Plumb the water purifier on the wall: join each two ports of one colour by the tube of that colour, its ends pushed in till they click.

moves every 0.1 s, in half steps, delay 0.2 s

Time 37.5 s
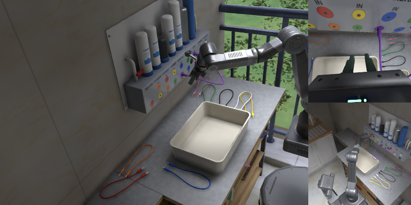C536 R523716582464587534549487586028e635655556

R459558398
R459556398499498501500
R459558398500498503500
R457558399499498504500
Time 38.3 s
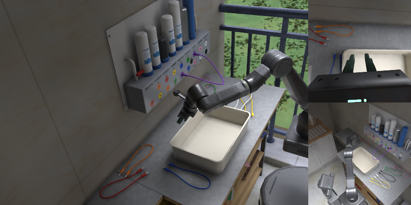C536 R503744537461587532548490587028e614673535

R464574409493510504500
R468580413491512503500
R472584426491514503500
R475588440491514503500
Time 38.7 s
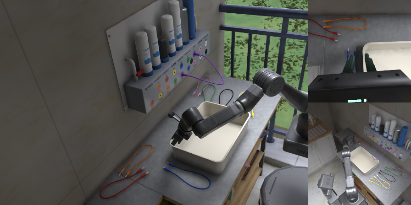C536 R494761516462587531555495584028e603690523

R479582462493510501500
R483570480496506501500
R487552496
R493536504499502501500
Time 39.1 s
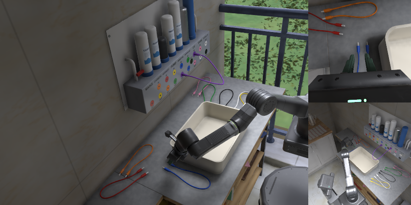C536 R489779507463588530562499579028e595706516

R497516506
R500504503
hold
hold
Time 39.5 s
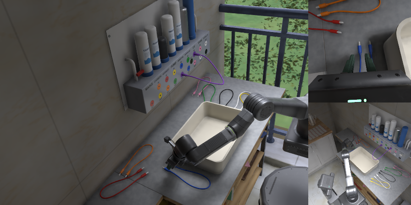C536 R487784507463588530562500578028e594709516

hold
hold
R504496501
hold
R501496501
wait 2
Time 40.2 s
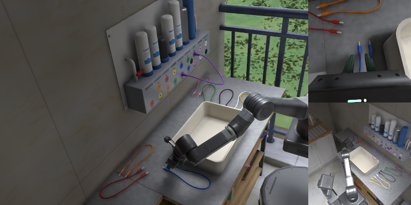C536 R487784507463588529562500578028e594709516

R496520507501500501500
R487544515503502506500
R483548517
R487536513
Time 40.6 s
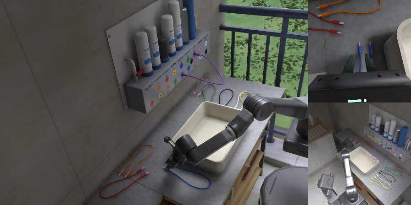C536 R486788508463588530562500578028e592713516

R491522511
R496514507
R499506504
R500502503
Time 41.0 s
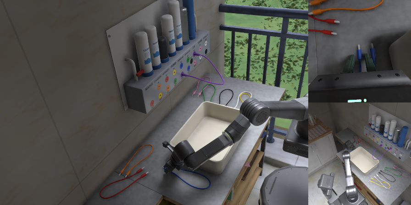C536 R483795511461587531563500578028e590718517

R501500501
hold
hold
hold
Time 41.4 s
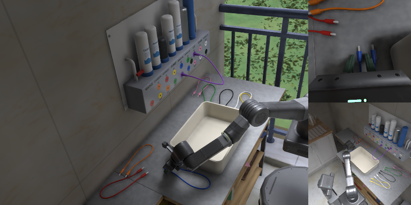C536 R482796511461587531563500578028e590718517

R503496500500500500472
hold
hold
hold
hold
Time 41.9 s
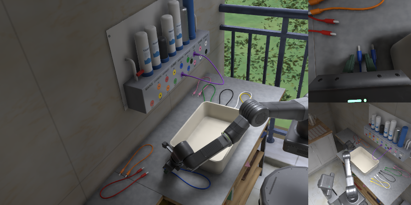C536 R482796511462587531563500578018e590718517

hold
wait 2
R501468501
R501434501497504503500
R503402503490510507500
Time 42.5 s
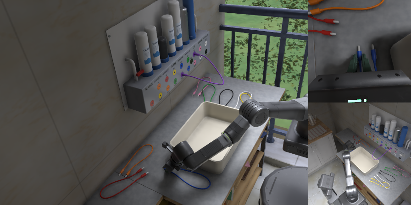C536 R482794511462587531563500578012e590717517

R507386504484516510500
R511376506474524514500
R514374509467530518500
R517374511462536521500
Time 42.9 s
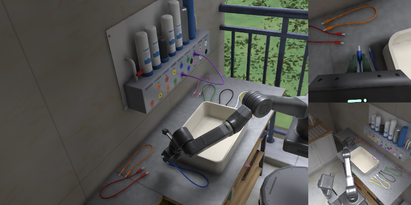C536 R483771512458587525571514569012e595703521

R520376512459538521500
R521378513457538519500
R522378514457538519500
R521378516457540519500
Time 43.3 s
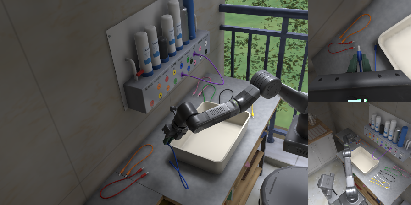C536 R487743515450586512582543537012e606683528

R521380516456540518500
R520384514455538517500
R520386514455536517500
R524382519455536517500
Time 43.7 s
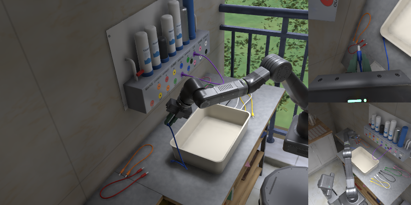C536 R491717518440580500580560494012e617670535

R528380523457534514500
R534380531466528511500
R541386541474522508500
R550396554491510503500
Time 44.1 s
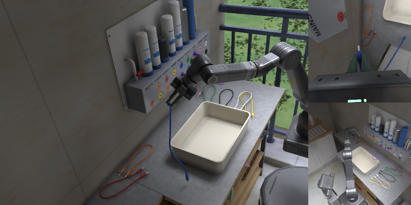C536 R496691523431572493567560457012e628661541

R557408567510496496500
R563432576530482490500
R564452577543470486500
R562468574548464481500
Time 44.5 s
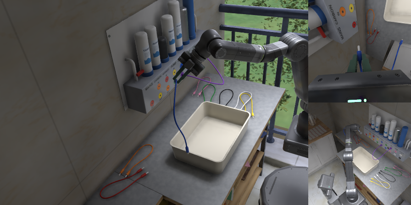C536 R508672537432573496568562461012e637655547

R559478571548462478500
R556484568547460476500
R553484568547460476500
R552484567545460475500
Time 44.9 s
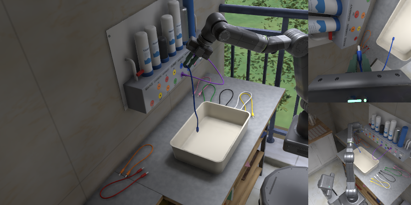C536 R521666552444582506583556505012e639654551

R552486567546460472500
R549484567544460471500
R547484566543460469500
R545486565541460468500
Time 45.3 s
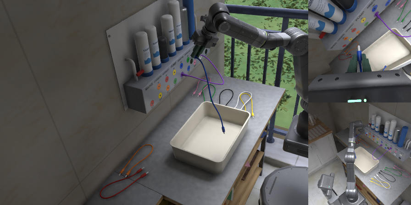C536 R532663567457588520583530546012e639654553

R543486564540458466500
R538486561538456468500
R533490557537456469500
R526492553536454471500
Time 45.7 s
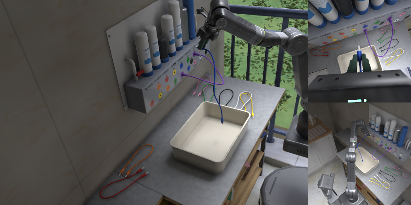C536 R540660579469589533569498572012e638654554

R518494550534452472500
R511500548533450473500
R507506547533450476500
R501514544533448479500
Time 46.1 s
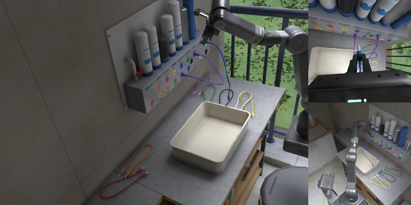C536 R545659592473584547530461587012e641653557

R494522545531448481500
R483546548524452488500
R473570549516460496500
R474586539494482511500
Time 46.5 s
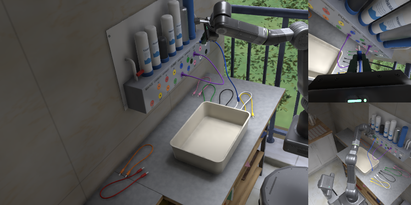C536 R543666602465577554491440580012e649649559

R480590522473508524500
R490576504460528528500
R497560491457540525500
R499546487457546519500
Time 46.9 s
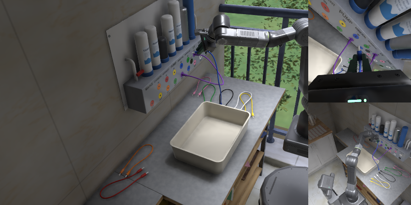C536 R538684607455578543500452588012e653648562

R497542486457546517500
R489540489460546514500
R479536496463544511500
R466536508472534508500
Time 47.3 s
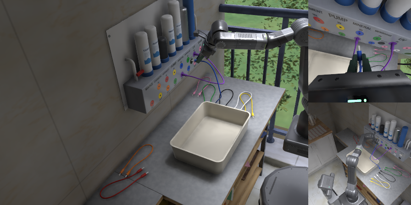C536 R536694605457584533537483591012e650649563

R460534519480524505500
R464528521489514503500
R473518518496506501500
R489508511
